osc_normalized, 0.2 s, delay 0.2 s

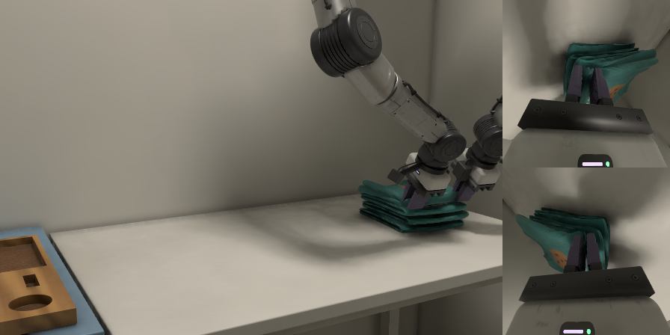R -4 -209 84, 50 -3 -87, -86 6 -50, 7. L 5 -72 82, 50 -4 -87, 86 -6 50, 16. Base. Camera -984 816 385, 89 -43 -18, -43 -90 0

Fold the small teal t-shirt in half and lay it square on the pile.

[0.000, 0.000, 0.000, 0.000, 0.000, 0.000, 0.52, 0.000, 0.000, 0.000, 0.000, 0.000, 0.000, 0.54, 0.000, 0.000, 0.000]
